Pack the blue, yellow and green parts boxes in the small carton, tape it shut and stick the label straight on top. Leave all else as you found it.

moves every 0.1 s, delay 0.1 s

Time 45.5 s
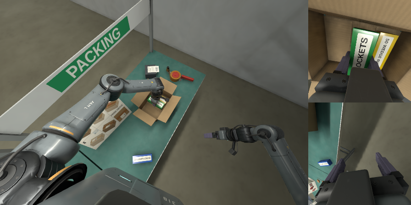C569 R595684260469595501595531497094e622602189 L503717332500600500554500584053e452602305 E522569

L500516501
L500511500500500500512
L500507500
hold
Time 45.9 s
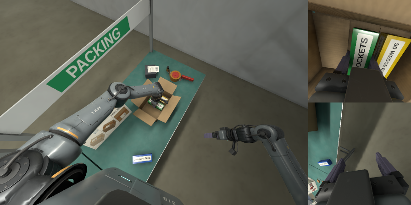C569 R595684260469595501595531497094e622602189 L503726332500600500554500584053e457608300 E522569

hold
hold
L500501500
hold
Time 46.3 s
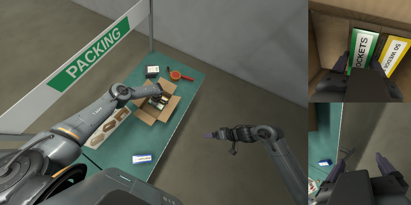C569 R595684260469595501595531497094e622602189 L503727332500600500554500584065e458608300 E522569

L500500500
hold
hold
L500486500
L500471500
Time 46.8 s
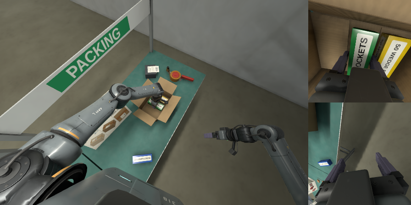C569 R595684259469595501595531497094e622602189 L503726332500600500554500584065e458608299 E522569

L500462502
L500459500
L500455499
L499451499
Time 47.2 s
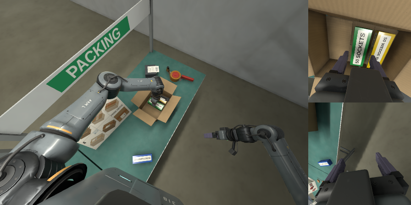C569 R595684260469595501595531497094e622602189 L504709332500600500554500584065e449598307 E522569

L498450494500499501500
L497454487500497501519
L494468472499495500500e477490505
L490483458499493500500e477500502
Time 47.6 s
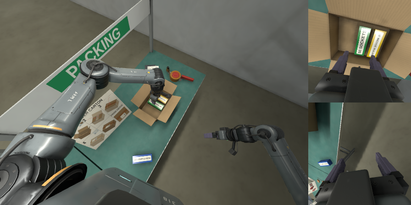C569 R595684260469595501595531497094e622602189 L503688328500600501551499586065e440586313 E522569

L488495450499492501500
L489501449499491500500
L489503449499491500500
L488503449500491501500
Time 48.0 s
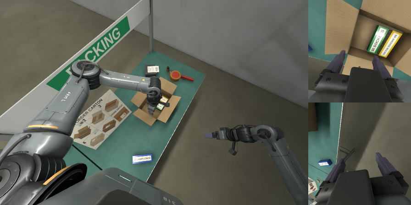C569 R595684259469595501595531497094e622602189 L498686309500600500542500591084e431587313 E522569

L488502450500491500500e500500500
L488503449499492500500e505499500
L488502450499492500500e509500500
L488502449499491500500e516502498
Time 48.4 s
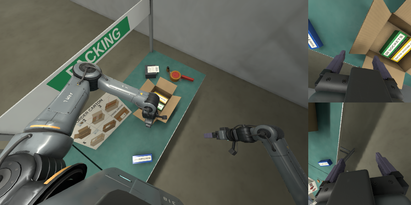C569 R595684260469595501595531497094e622602189 L492687284500600500528500596084e431589313 E522569

L488503450500491500500
L489504450500491500500e523510495
L488507449499491501500e530509494
L489509451500492501500e530516491
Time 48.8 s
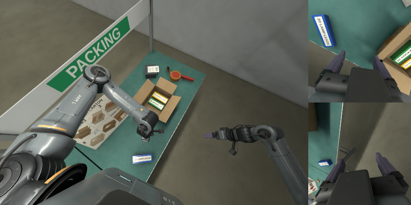C569 R595684259469595501595531497094e622602189 L487688261500600500514500599084e439592312 E522569

L489511451500492500500
L489513450500491500500e532524483
L489515452500491500500e538520479
L489516453500492500500e533526474
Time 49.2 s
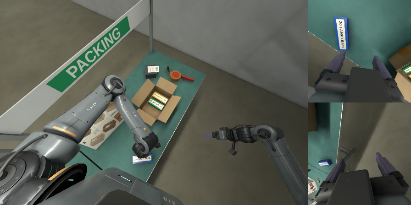C569 R595684260469595501595531497094e622602189 L482694239500600500501500600084e452601305 E522569

L489518454500492500500e525532470
L489521457500493500500
L494524474500496500500
L498524491e488519491
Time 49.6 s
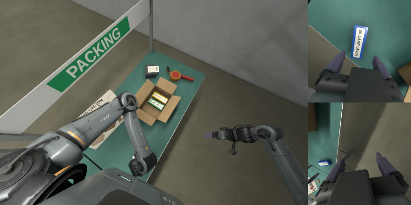C569 R595684259469595501595531497094e622602189 L478703220500600500490500599084e464614292 E522569

L499515500e486512498
hold
hold
hold
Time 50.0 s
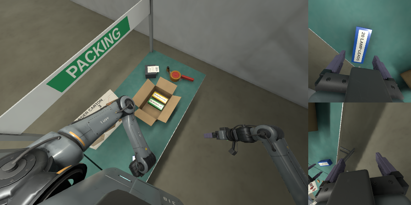C569 R595684260469595501595531497094e622602189 L478708220500600500489500599084e461619290 E522569

L499514501e489507499
L499529500e474517496
L498534500e466521493
L499533501e467519492
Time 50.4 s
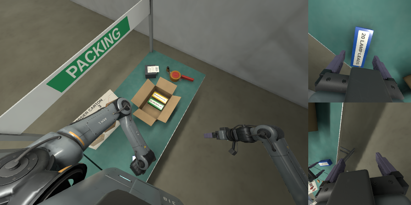C569 R595684260469595501595531497094e622602189 L477716220500600500490500599084e456623289 E522569

L500528501e474515492
L500521500500500500460e481511494
L500512500499500500460e490506497
L500505500500500499460e496501500
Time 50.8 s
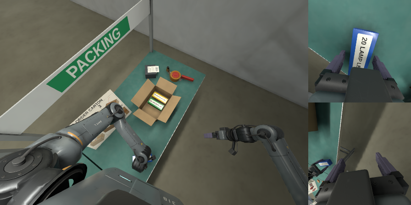C569 R595684260469595501595531497094e622602189 L477727220499600500490500599084e444630285 E522569

L500501500500500499500
L500500500500500500460
L500500500500500500460
L500500500500500500490
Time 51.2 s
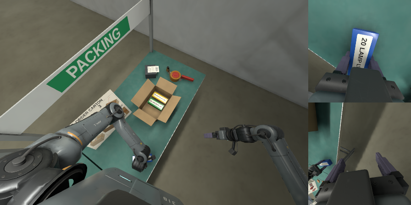C569 R595684260469595501595531497094e622602189 L477728220500600500490500599053e443631285 E522569

L500500500500500500490
L500500500500500500490
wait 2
L500485500
L501469501
L501459508500501500500
L503456516500503500500e507487513
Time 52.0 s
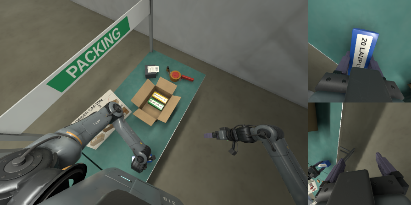C569 R595684259469595501595531497094e622602189 L477723220500600500490500599053e442630286 E522569

L505459527501505501500e520471526
L507464536501507501500e525454534
L508466540500508501500e519445536
L506467541500508501500e508446533
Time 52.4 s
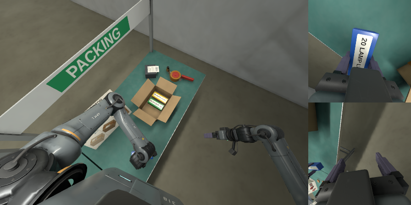C569 R595684260469595501595531497094e622602189 L479703231501600500497500600053e448617296 E522569

L506468541500508500500e494452528
L507469542500509500500
L508474544500509500500
L509481547500509500500
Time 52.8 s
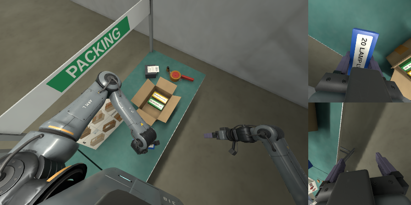C569 R595684259469595501595531497094e622602189 L482691247500600500508500600053e447596309 E522569

L509489549500510500500
L509495551500510500500
L509498552500510500500
L509498552500510500500
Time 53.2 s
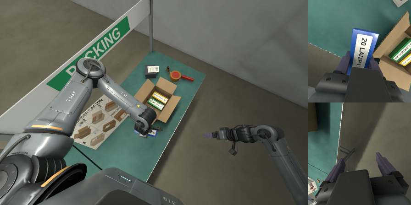C569 R595684260469595501595531497094e622602189 L486683271500600500525500597053e435584314 E522569

L509498552501510500500
L509498551501510500500
L509499551500510499500
L509500551500510500500
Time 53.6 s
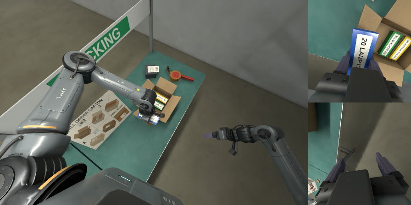C569 R595684260469595501595531497094e622602189 L490683294500600500539500592053e429578315 E522569

L508505548500510500500
L507513541500509500500
L504521524
L502524508
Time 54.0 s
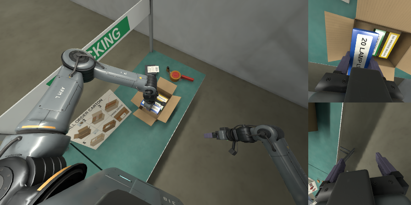C569 R595684260469595501595531497094e622602189 L493686314500600499553501585053e431577315 E522569

L500516500501500499500
hold
hold
hold
